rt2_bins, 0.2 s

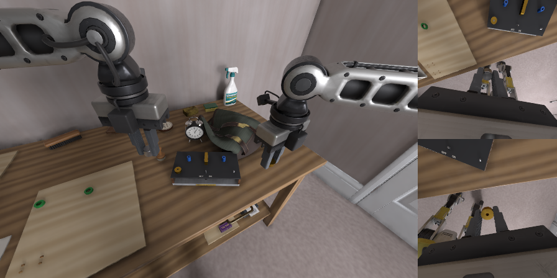R 399 -123 1024, 0 0 -100, 60 -80 0, 26. L 346 167 1087, 0 0 -100, -1 -100 0, 20. Base. Head 6 40. Camera 125 9 1315, 76 8 -64, 10 -99 0

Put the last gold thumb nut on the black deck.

0 139 136 116 128 129 176 255 128 128 128 128 128 128 255 128 128 128 128 128
